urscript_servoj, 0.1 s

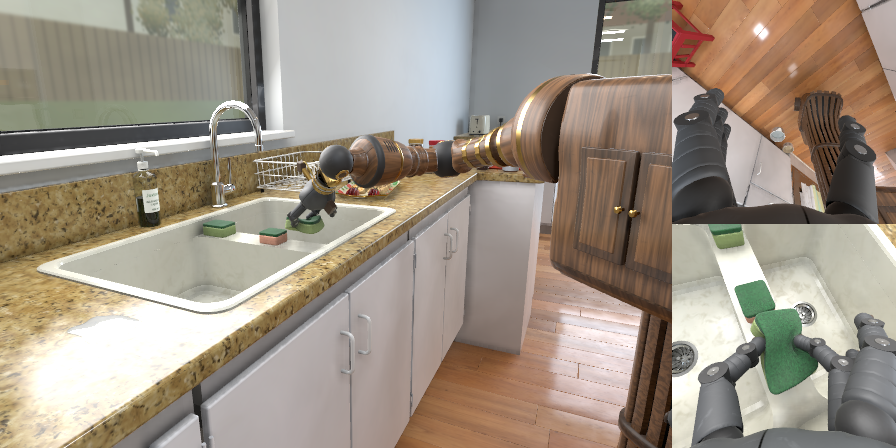R joints 0 76 110 31 -97 165, 473 -661 246, 17 -70 -69, -89 -41 19, 32, tips 0 -30 145, 23 83 143, 0 19 147, -23 83 143. L joints -12 140 121 -49 56 -67, 435 370 329, 0 0 -100, 0 -100 0, 126, tips 0 76 145, 23 -74 147, 0 -74 147, -23 -74 147. Torso joints 661. Camera 731 478 532, -28 -93 -25, -96 29 -2
servoj([-0.0025, 1.3284, 1.9235, 0.5361, -1.6991, 2.8882]) # right
rq_move(191) # right
set_thumb([0.000, -0.030, 0.145]) # right
set_index([0.023, 0.083, 0.143]) # right
set_middle([0.000, 0.019, 0.147]) # right
set_ring([-0.023, 0.083, 0.143]) # right
servoj([-0.2012, 2.4499, 2.1137, -0.8552, 0.9763, -1.1626]) # left
rq_move(0) # left
set_thumb([0.000, 0.076, 0.145]) # left
set_index([0.023, -0.074, 0.147]) # left
set_middle([0.000, -0.074, 0.147]) # left
set_ring([-0.023, -0.074, 0.147]) # left
set_torso([0.661])

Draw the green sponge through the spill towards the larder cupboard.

servoj([-0.0004, 1.3275, 1.9227, 0.5375, -1.6998, 2.8865]) # right
rq_move(216) # right
set_thumb([0.000, -0.027, 0.144]) # right
set_index([0.023, 0.090, 0.139]) # right
set_middle([0.000, 0.016, 0.146]) # right
set_ring([-0.023, 0.090, 0.139]) # right
servoj([-0.2002, 2.4487, 2.1143, -0.8561, 0.9769, -1.1619]) # left
